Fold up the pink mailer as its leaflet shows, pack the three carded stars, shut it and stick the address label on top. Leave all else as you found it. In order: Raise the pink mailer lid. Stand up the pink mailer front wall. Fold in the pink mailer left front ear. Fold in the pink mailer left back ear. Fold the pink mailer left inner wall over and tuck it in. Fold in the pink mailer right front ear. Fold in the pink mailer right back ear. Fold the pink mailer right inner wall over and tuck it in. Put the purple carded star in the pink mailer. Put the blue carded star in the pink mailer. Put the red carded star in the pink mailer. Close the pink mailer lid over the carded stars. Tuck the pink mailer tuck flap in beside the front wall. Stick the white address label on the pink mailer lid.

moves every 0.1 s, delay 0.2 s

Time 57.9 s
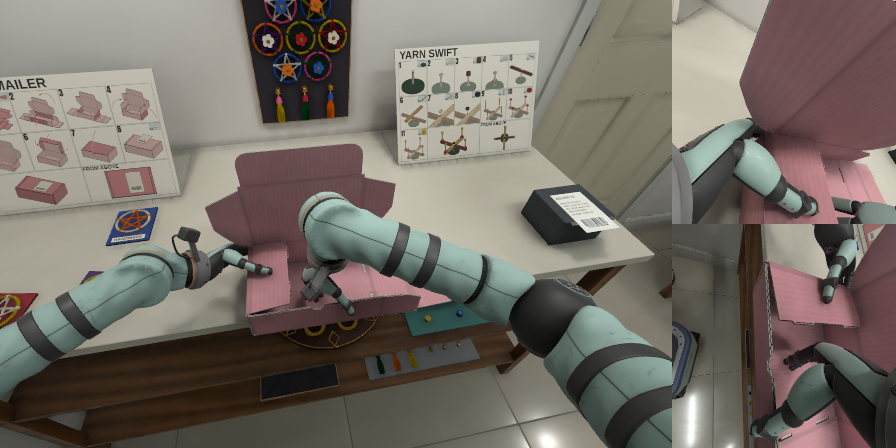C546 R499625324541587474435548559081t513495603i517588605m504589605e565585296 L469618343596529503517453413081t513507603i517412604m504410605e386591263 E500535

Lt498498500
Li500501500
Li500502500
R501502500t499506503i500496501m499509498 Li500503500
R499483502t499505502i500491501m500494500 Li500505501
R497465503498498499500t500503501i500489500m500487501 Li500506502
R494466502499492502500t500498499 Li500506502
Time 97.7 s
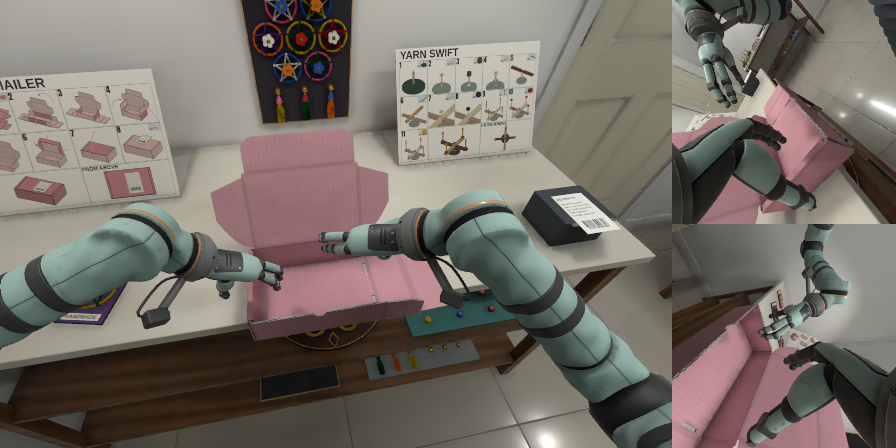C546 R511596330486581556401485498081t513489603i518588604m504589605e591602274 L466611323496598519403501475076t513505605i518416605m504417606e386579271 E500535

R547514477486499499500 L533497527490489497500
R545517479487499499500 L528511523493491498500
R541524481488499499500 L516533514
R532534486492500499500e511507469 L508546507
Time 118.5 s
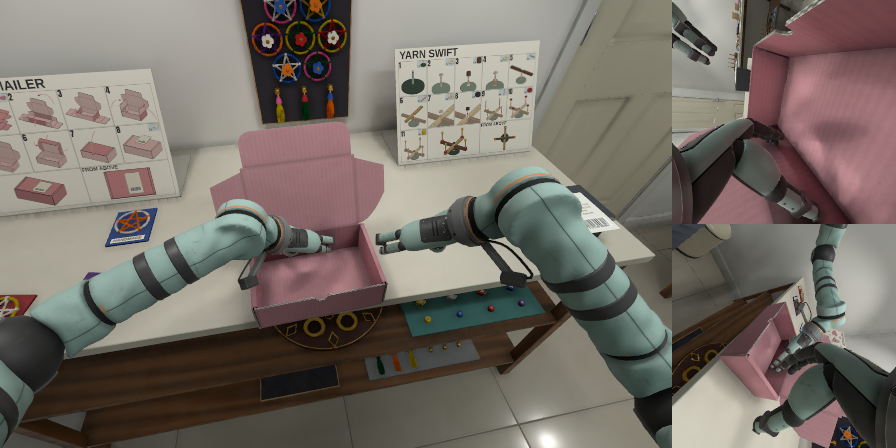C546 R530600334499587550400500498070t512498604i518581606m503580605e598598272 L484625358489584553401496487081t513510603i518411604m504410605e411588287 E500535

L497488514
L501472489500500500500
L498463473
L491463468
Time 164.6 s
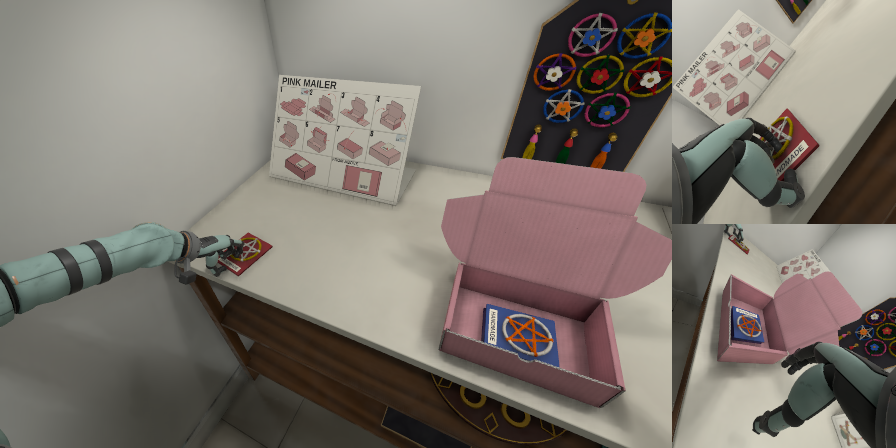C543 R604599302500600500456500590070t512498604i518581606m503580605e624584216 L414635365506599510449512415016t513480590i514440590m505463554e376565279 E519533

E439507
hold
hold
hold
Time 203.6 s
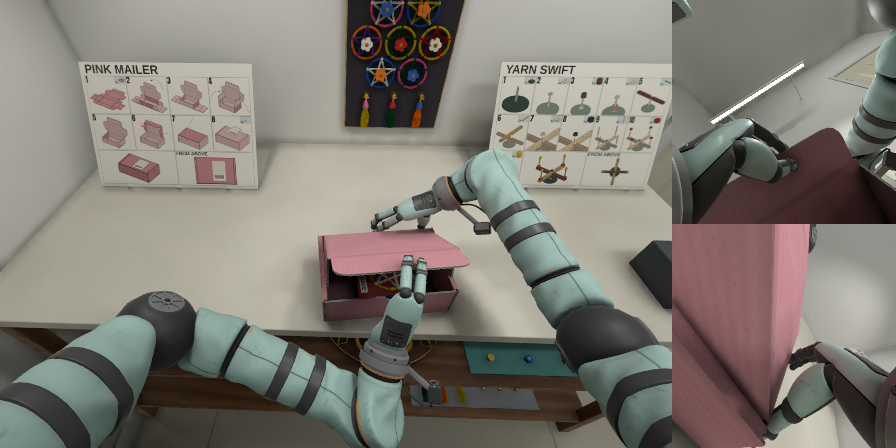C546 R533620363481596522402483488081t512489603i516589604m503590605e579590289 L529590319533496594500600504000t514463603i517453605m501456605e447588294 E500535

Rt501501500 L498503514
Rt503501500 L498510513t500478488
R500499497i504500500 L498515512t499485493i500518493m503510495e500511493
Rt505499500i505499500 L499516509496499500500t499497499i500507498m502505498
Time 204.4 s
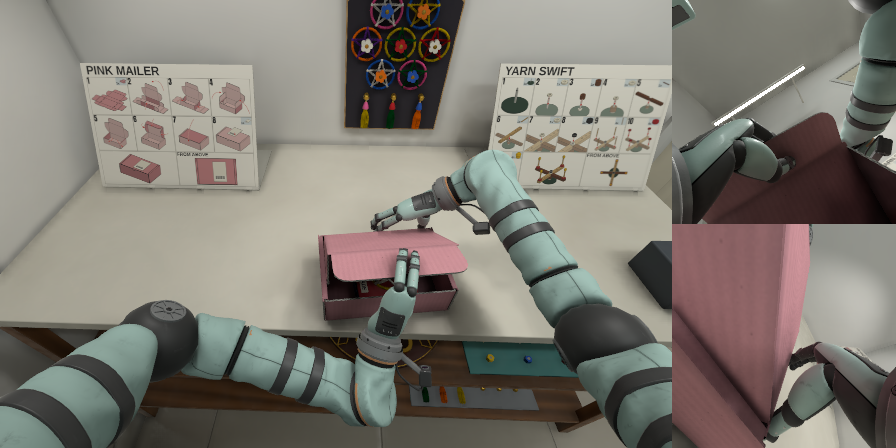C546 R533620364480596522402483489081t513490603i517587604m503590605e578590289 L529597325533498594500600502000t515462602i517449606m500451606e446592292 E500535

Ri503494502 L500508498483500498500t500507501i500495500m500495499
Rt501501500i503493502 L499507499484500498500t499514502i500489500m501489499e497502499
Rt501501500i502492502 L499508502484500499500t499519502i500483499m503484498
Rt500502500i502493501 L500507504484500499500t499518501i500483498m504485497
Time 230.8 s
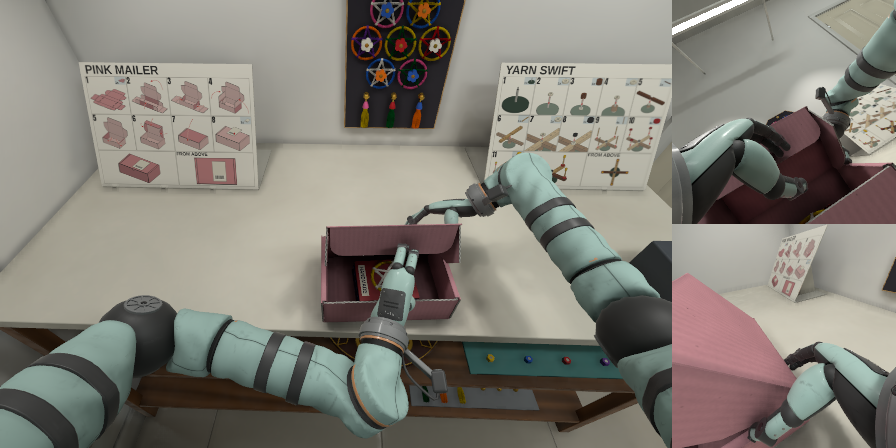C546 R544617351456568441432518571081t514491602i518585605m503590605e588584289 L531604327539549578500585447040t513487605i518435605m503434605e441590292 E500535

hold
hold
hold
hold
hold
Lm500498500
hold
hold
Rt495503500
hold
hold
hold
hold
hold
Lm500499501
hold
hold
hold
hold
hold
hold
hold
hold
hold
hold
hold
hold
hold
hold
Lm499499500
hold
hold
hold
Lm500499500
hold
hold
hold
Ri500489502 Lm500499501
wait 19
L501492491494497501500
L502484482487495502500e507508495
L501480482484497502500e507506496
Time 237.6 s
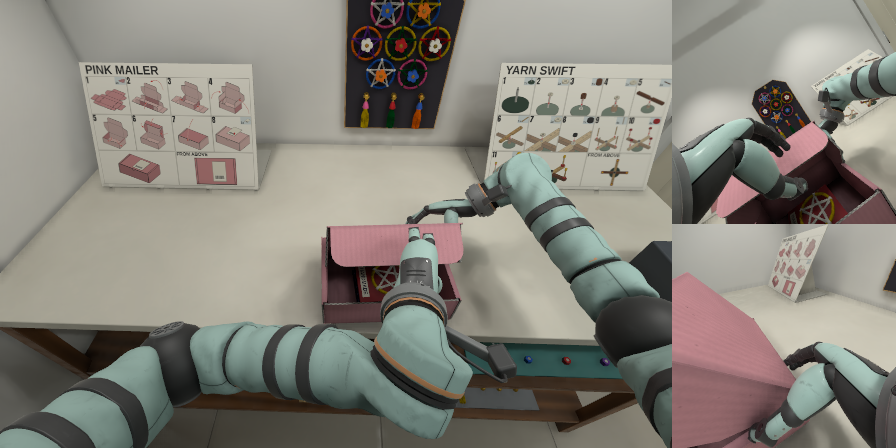C546 R544617351457568441432518571081t513491602i518584605m503590605e588584289 L532588317528582550502552415041t513487605i518435605m503433605e454597286 E500535

L499498500
hold
hold
hold
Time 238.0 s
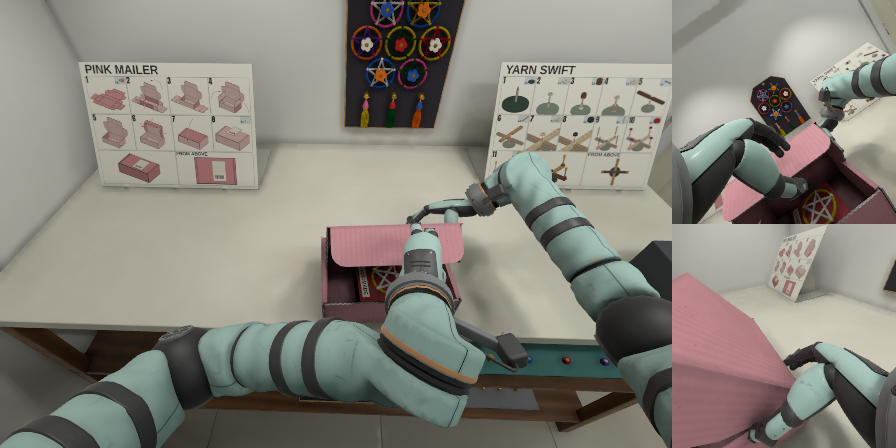C546 R544617351457568441432518571081t513491602i518583606m503590605e588584289 L532586317526583548502550413040t513487605i518435605m504434605e455597286 E500535

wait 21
Ri499491502
hold
hold
hold
hold
hold
hold
Ri500492501
hold
hold
hold
hold
hold
Ri500491502
hold
hold
hold
hold
hold
hold
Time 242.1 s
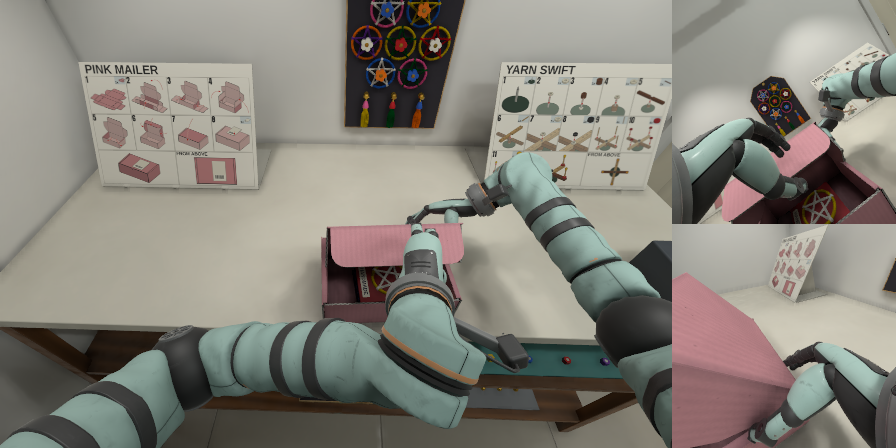C546 R544617351456568441432518571081t514491602i518583606m503590605e588585289 L532587317526583549502550413040t513487605i518435605m504434605e455597286 E500535

Ri501492501
hold
hold
hold
hold
hold
Ri500491501
Ri499491502
hold
hold
hold
hold
Ri500492501
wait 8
Ri500491501
hold
hold
Ri500491502
hold
hold
hold
hold
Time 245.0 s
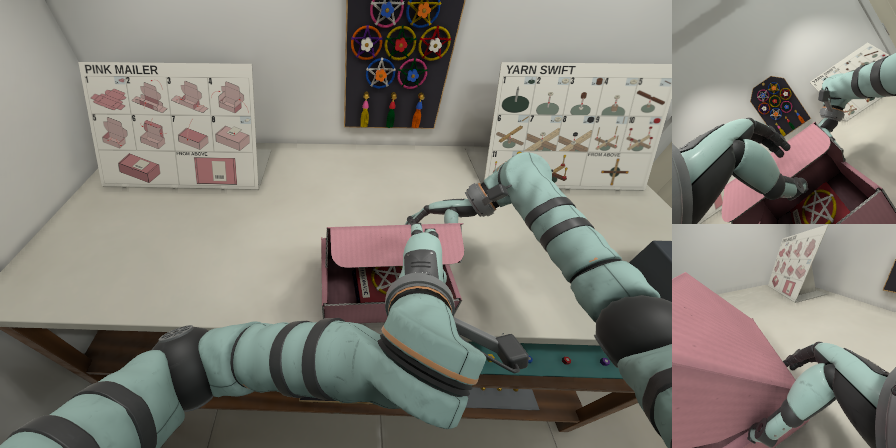C546 R544617351456568441432518571081t513491602i517582606m503590605e588585289 L532587317526583549502550413040t513487605i518435605m504434605e455597286 E500535

Ri500492501
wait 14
L496500502507499501500
L494502505513498502500
L494501510510498502500
L495497516503498503500
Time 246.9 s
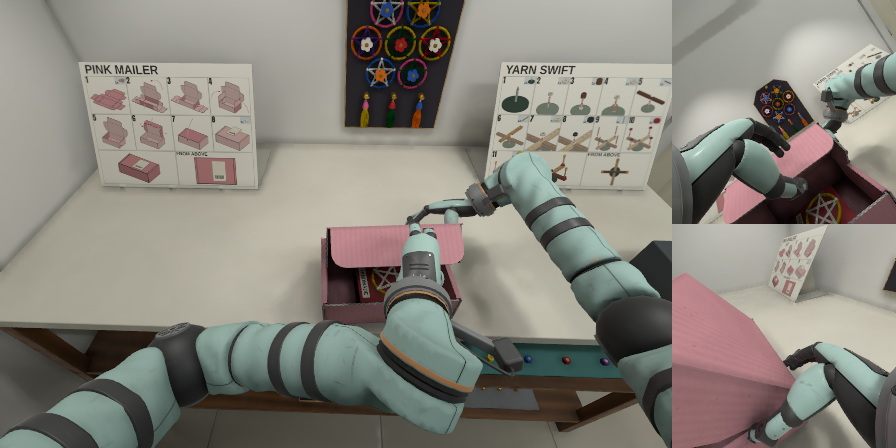C546 R544617351456568441432518571081t513491602i517582606m503590605e588585289 L530587318524578557502558419040t513487605i518435605m504434605e453596287 E500535

L497493524495498503500e499486510
L498491528488498502500e503484510
L498494519485499501500e505490505
L499500508485500499500e506498500
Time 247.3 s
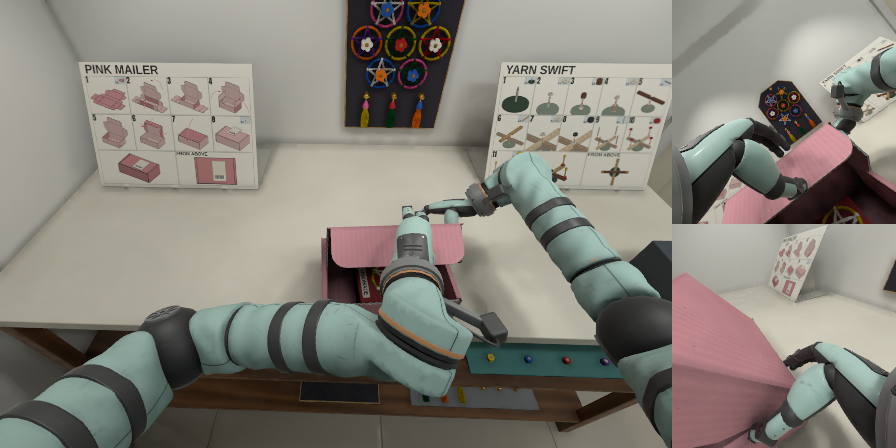C546 R544617351457568441432518571081t513491602i517582606m503590605e588585289 L529585329519583553502554416040t513487605i518435605m504434605e452591291 E500535

L499503504486500499500e506501498
L499504503487500499500e506500499
L499504503486500499500e503495503
L499505503486500500500e500490507
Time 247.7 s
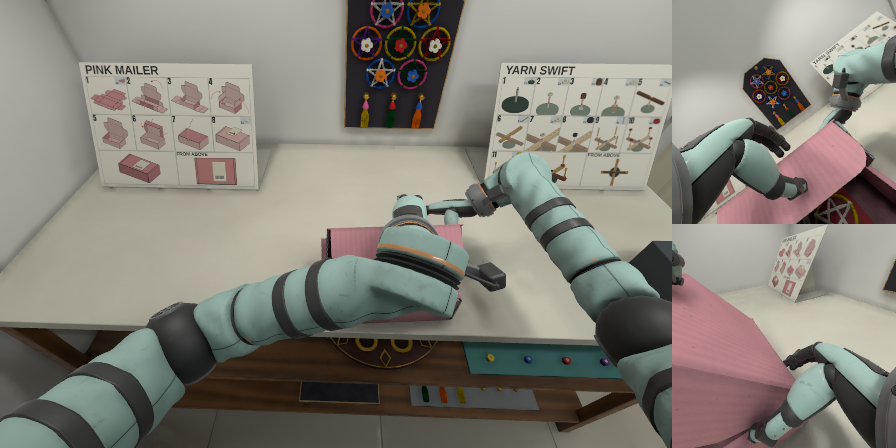C546 R544617351457568441432518571081t513491602i517582606m503590605e588585289 L529587331520592533503533406040t513487605i518435605m504434605e455591290 E500535

L499504504487500500500e498486509
L499505503488500499500e495486509
L499511497499499499500e489492506
L499517492509500500500e484498504
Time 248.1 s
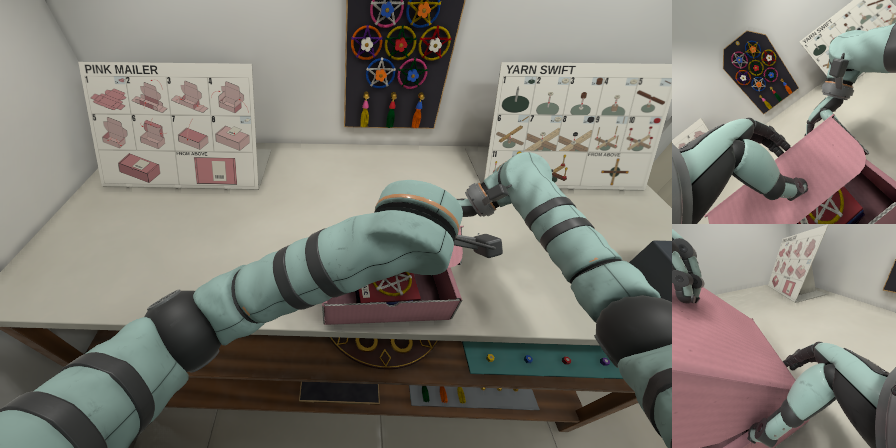C546 R544617351457568441432518571081t513491602i517582606m503590605e588585289 L529590332520597513503513401041t513488605i518435605m504434605e455586294 E500535

L499517492510500501500e487502501
L499515494507500500500t500498500
L499514495505500500500
L499515496504500500500
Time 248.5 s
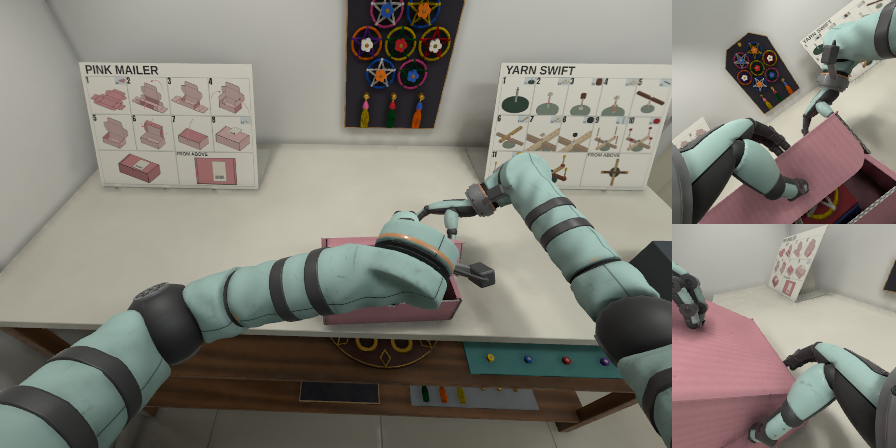C546 R544617351457568441432518571081t513491602i517582606m503590605e588585289 L529597330520595524503524403042t513489605i518435605m504434605e451586294 E500535

L500514496506500500500t500497500
L500513495508500501500t500496499
L499512494507500501500t500495499i500502500
L499512494505500500500t500491499i499504500m500503499
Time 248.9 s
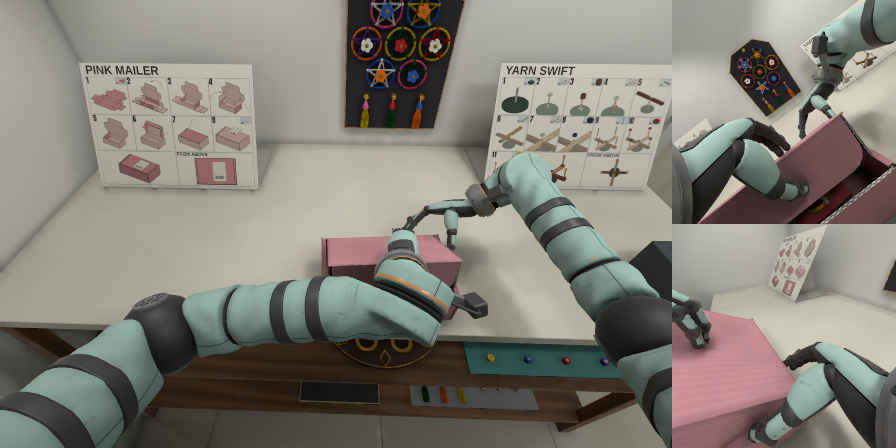C546 R544617351457568441432518571081t513491602i517582606m503590605e588585289 L529603329520592533503533406043t513490605i518435605m504433605e449589293 E500535

L499512494503500499500
L499510493e497502499
L500506495500500500500
Lt500495500
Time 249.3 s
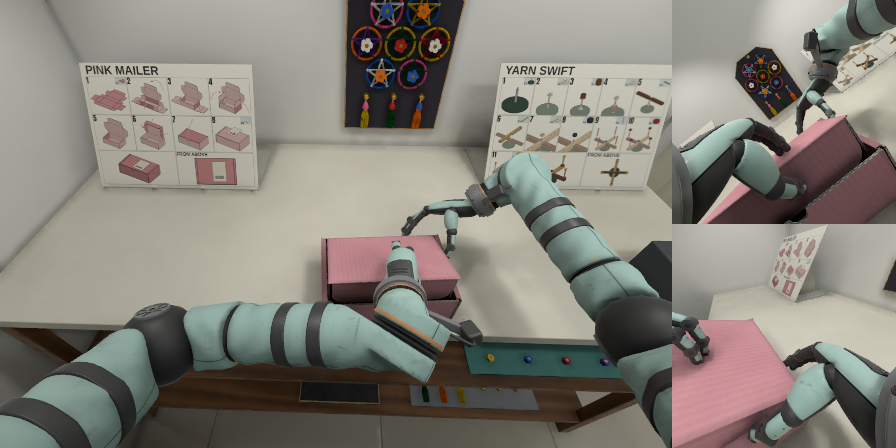C546 R544617351457568441432518571081t513491602i517582606m503590605e588585289 L529609326520590539503540408040t513486604i517437605m504431605e447592291 E500535

hold
Lt500496500
Lt500498500i500501500
Lt500499500i501500500m499503500
Lt500499500
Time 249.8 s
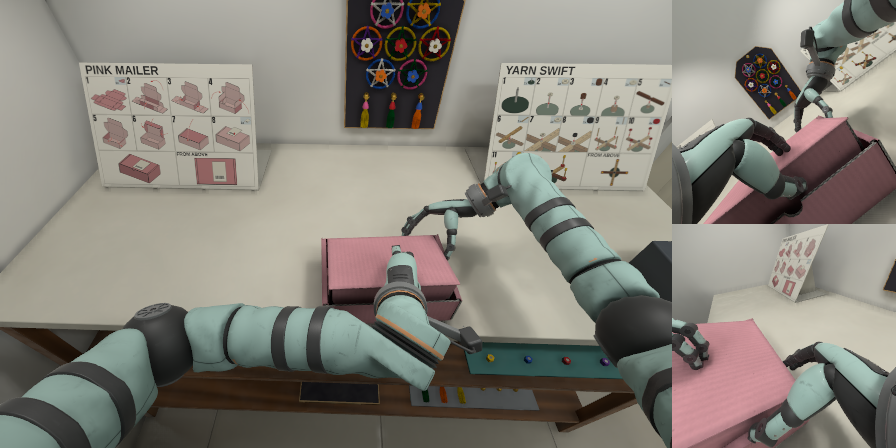C546 R544617351457568441432518571081t513491602i517582606m503590605e588585289 L529609326520590540503540408040t513486605i517437605m504431605e448592291 E500535

L499499499500500500500t500499500i500499500
hold
Lt501497500i500501500m500504500
Lt501493499i500503500m500505499
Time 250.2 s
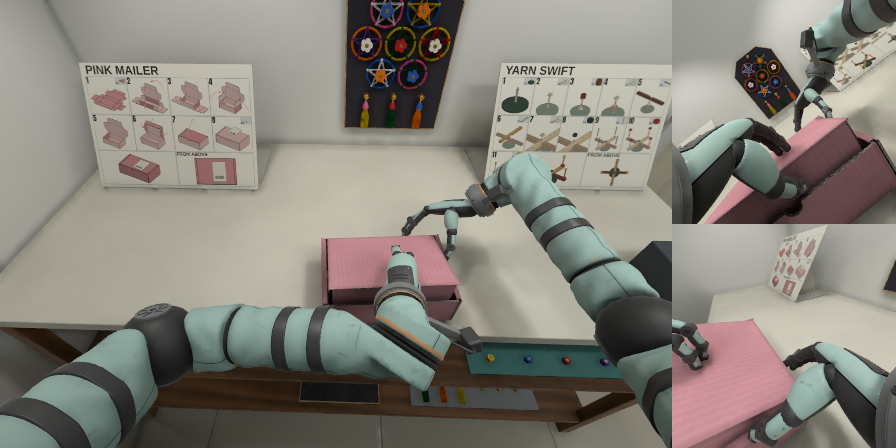C546 R544617351457568441432518571081t513491602i517582606m503590605e588585289 L529609325520590540503540408042t512488605i518436605m503431605e447592291 E500535

hold
Li500503500
Lt500493499
Lt500495500i500501500
Lt500496500m500504500
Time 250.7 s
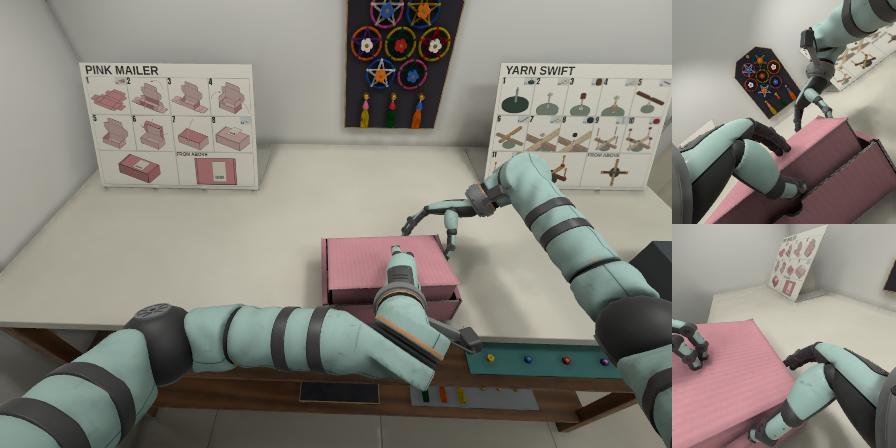C546 R544617351457568441432518571081t513491602i517582606m503590605e588584289 L529609325519590540503540408040t513487605i518437605m503432605e447592291 E500535

Ri501492501 Lt500497500i500500499
Lt500497500i500499500m500503500
Lt500498500
hold
Ri500491502
Lt500496500i500501500m500504500
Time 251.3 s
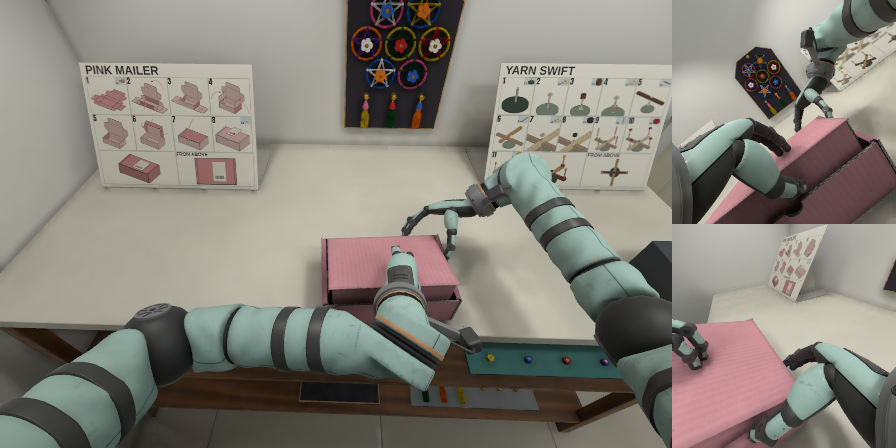C546 R544617351457568441432518571081t513491602i518582606m503590605e588584289 L529609325519590540503540408041t513488605i518436605m503432605e447592291 E500535

Ri500492502 Lt500495500i500502500
Lt500495499
Ri500492501 Li500501500
Lt500496499m500503499
Ri500493501 Lt500497500i500499500
Lt500498500
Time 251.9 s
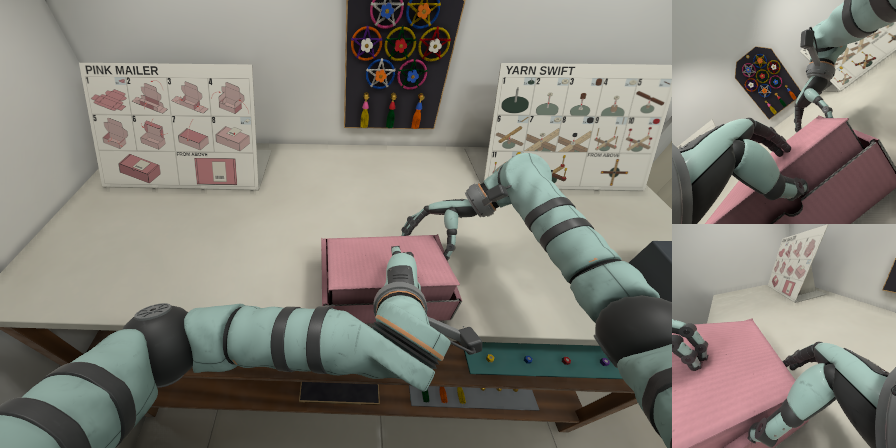C546 R544617351456568441432518571081t513491602i518582606m503590605e588585289 L529609325519590540503540408041t513488605i518437605m503432605e447592291 E500535

Rt495504500
Lt500497500m500503500
Lt500495500i500501500
Ri499492501 Li500502500m500504500
Lt500494500
Lt500495499
Lt500496500i500499500
Lt500497500m500503500
Lt500498500
hold
Ri501492501
L500500500499500500500i500499500
L501502497494500500500t500499500i500498500m500501500
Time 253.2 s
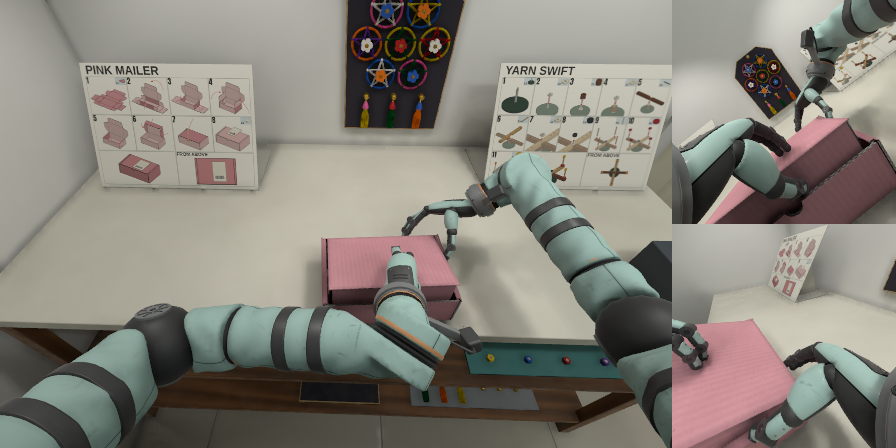C546 R544617351457568441432518571081t513491602i517582606m503590605e588585289 L529609325519590540503540408042t513489605i518436605m503432606e447592291 E500535

Ri500491502 L501505493488500499500t500501500i500495500m500499500
L501506493485500499500t500503500i500494500m500498499
Ri500492502 L500505495483500499500
Ri500492501 L500505497483500499500e503500500
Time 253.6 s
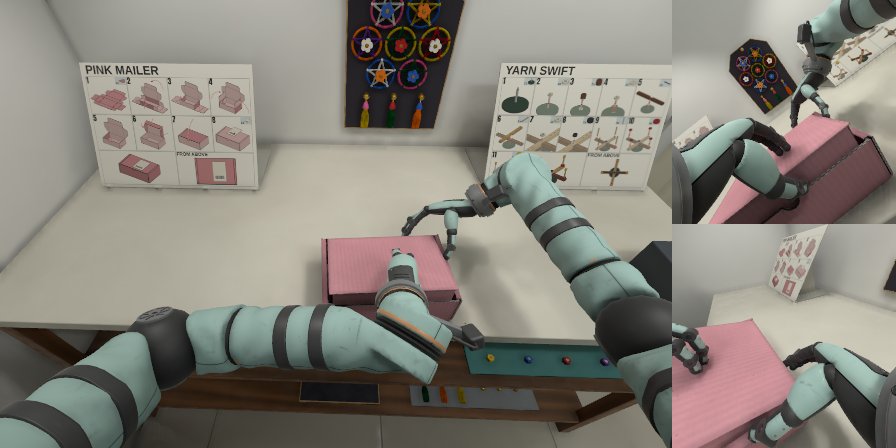C546 R544617351457568441432518571081t513491602i518582606m503590605e588584289 L529611324520594529503529404045t513489605i518434605m503430606e449594289 E500535

R500499498 L500505499486500499500e502498501
R503490501t494503500i500493501 L499504499491500499500e501499501
R506481503502499500500 L499503499495500500500m500503500
R509479502507497499500t499499501
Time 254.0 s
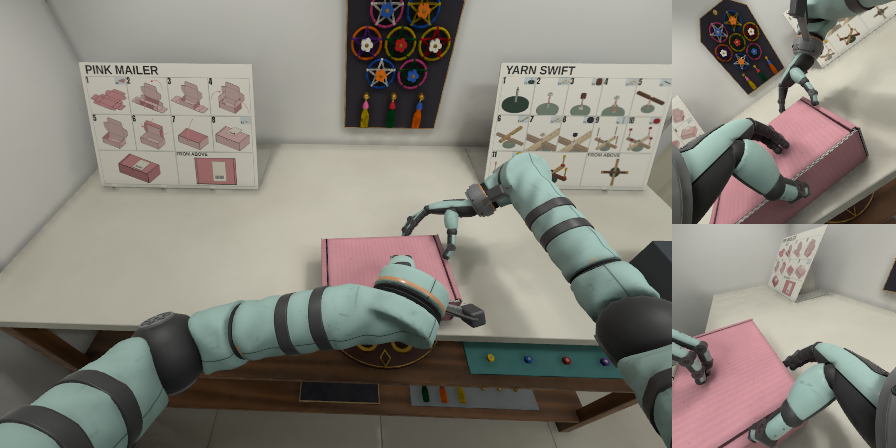C546 R544616351457568441432518571080t512492602i517580606m503590605e588584289 L530614322521598507503506400050t512491605i518430605m503428605e450594289 E500535

R510482499513496497500t504496501i500505499 L499502498
R510485497515495496500i500512498 L495497494504500499500m499504502
R511486495516495496500i500513497 L490492490509500499500
R511486494516495496500 L488492492513500500500
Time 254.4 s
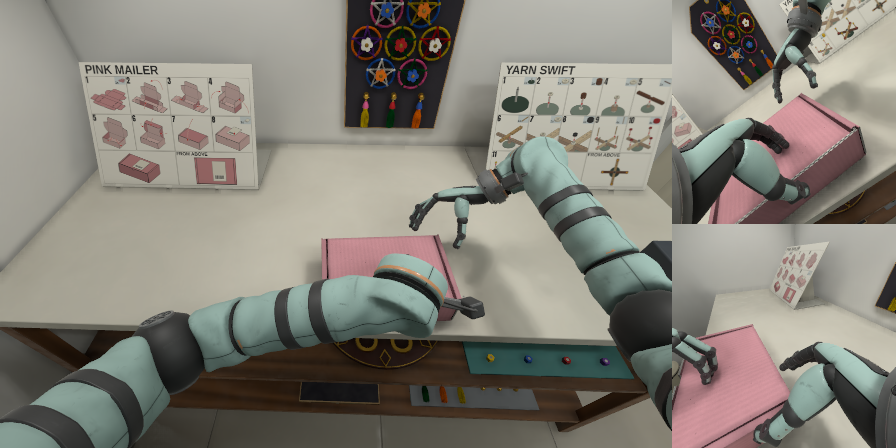C546 R549609352461577449429511570080t510491603i517578607m503590605e593582287 L529614322520598506503505400050t512492605i518430605m504428604e449595289 E500535

R510486494515495497500t501499500 L488497494516500500500m500499500
R510488493515495497500 L489501495518500500500e484500500
R510488492515495496500 L489502496518500500500e485499501
R512488489514498494500 L489502496517500500500e486500500
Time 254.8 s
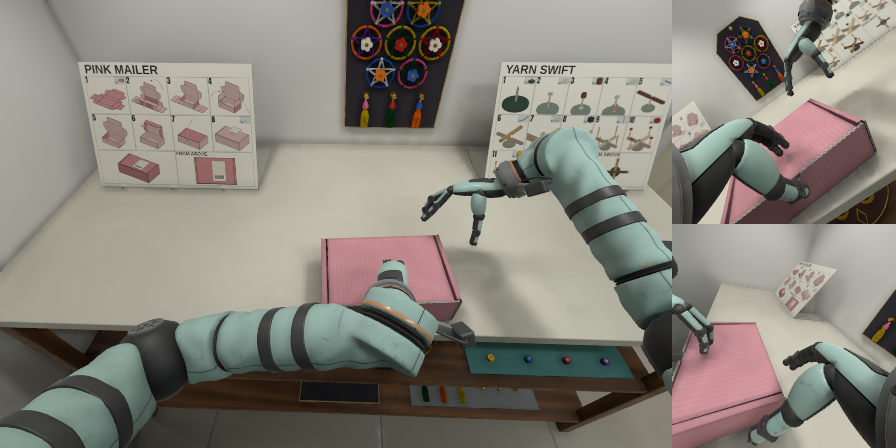C546 R554604351469589467424498565081t512490603i517586605m503590605e600584281 L525612319521594526503526404049t512492605i518430605m503431606e443597288 E500535

R513488485514502493500 L489502496516500499500e487500500
R513488482514504493500 L491505499514500499500e489497502
R513489480514505493500 L493508505510500500500e492495503
R513490479513505493500 L495506512505500500500e494492505
